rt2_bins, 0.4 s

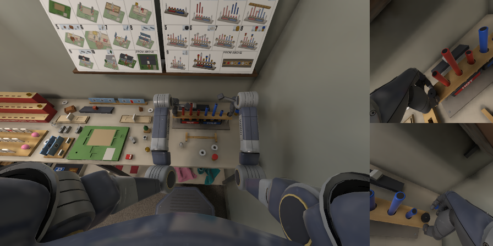R 575 -253 134, 0 1 -100, 96 -29 0, 26, tips 15 19 124, 15 75 125, 7 44 74, -10 40 66, -21 39 59. L 575 73 110, 0 0 -100, -99 14 0, 10, tips 19 -29 124, 15 -65 125, 7 -45 63, -10 -43 55, -22 -42 51. Base. Camera 105 1 699, 56 2 -83, 3 -100 0

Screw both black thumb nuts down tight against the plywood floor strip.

0 128 128 128 128 128 128 185 128 128 128 128 128 128 128 128 128 128 128 128 128 128 128 128 129 128 128 128 127 205 128 137 129 127 120 129 128 128 130 128 128 129 128 129 130 128 128 128
